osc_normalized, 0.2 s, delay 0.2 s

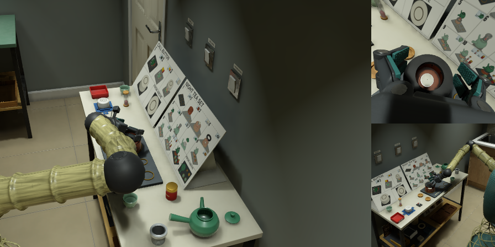R 771 -9 103, 78 25 -57, 30 -95 0, 106. Base. Camera 125 -1215 1099, 51 65 -57, 82 -57 7

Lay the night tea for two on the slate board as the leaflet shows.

[0.004, -0.001, -0.014, 0.000, 0.000, 0.000, -0.74, 0.000, 0.000, 0.000]
